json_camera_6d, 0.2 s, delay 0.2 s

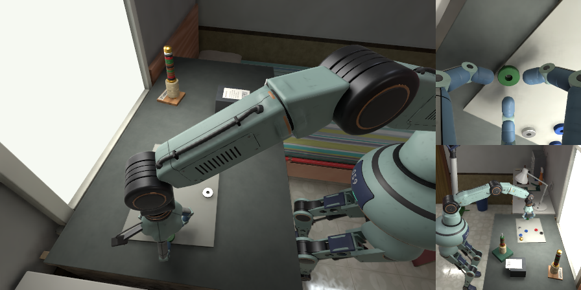R -127 227 520, -6 67 74, -11 -74 66, 41, tips 0 -29 133, 25 14 132, -25 14 132. Base. Camera 573, 5 -67 -74
{"arm": {"position": [-0.127, 0.227, 0.520], "rotation": [-0.993, 0.043, -0.113, -0.107, -0.741, 0.662], "gripper": 0.041, "thumb": [0.000, -0.029, 0.133], "index": [0.025, 0.014, 0.132], "middle": [-0.025, 0.014, 0.132]}, "base": [0.000, 0.000, 0.000]}

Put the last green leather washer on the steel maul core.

{"arm": {"position": [-0.129, 0.243, 0.537], "rotation": [-0.993, 0.042, -0.113, -0.107, -0.741, 0.662], "gripper": 0.041, "thumb": [0.000, -0.029, 0.133], "index": [0.025, 0.014, 0.132], "middle": [-0.025, 0.014, 0.132]}, "base": [0.000, 0.000, 0.000]}
